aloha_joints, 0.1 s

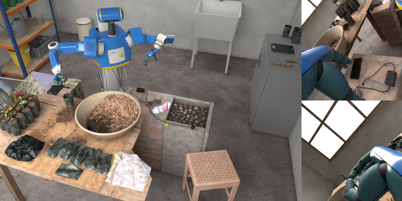R joints -64 61 50 126 115 5 58, 405 -530 970, 87 50 3, 50 -87 -4, 0, tips 18 38 106, 19 52 108, 7 45 63. L joints 36 77 -8 125 116 -83 -24, 400 204 936, 0 0 -100, -17 98 0, 96, tips 15 12 123, 21 -106 124, 4 -106 125. Torso joints 428. Base. Camera 2153 -732 2137, -68 36 -63, 47 88 0
[0.636, 1.351, -0.134, 2.190, 2.027, -1.441, -0.417, 1.00, 0.015, 0.012, 0.123, 0.021, -0.106, 0.124, 0.004, -0.106, 0.125, -1.119, 1.070, 0.878, 2.191, 2.007, 0.094, 1.019, 0.00, 0.018, 0.038, 0.106, 0.019, 0.052, 0.108, 0.007, 0.045, 0.063, 0.428, 0.000, 0.000, 0.000]

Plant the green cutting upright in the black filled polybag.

[0.634, 1.352, -0.133, 2.190, 2.027, -1.441, -0.417, 1.00, 0.015, 0.012, 0.123, 0.021, -0.106, 0.124, 0.004, -0.106, 0.125, -1.111, 1.064, 0.877, 2.189, 2.003, 0.085, 1.018, 0.00, 0.018, 0.042, 0.104, 0.020, 0.047, 0.105, 0.007, 0.045, 0.063, 0.428, 0.000, 0.000, 0.000]
